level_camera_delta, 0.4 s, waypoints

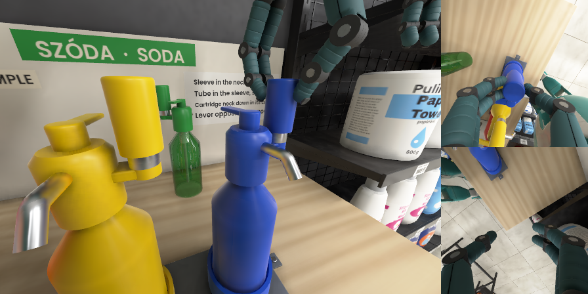R 277 -66 228, -1 100 0, 17 0 98, 59, tips 0 -39 145, 12 38 147, -12 37 147. L 71 4 190, -1 100 0, 60 0 -80, 25, tips 0 22 145, 12 -20 146, -12 -20 146. Base. Camera 300, 0 37 93, 100 0 0

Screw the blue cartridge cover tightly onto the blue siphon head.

R500500500500500500501t500500500i500499500m500500500 L499505500499596500485t500483494i500515495m500513495 B500500500
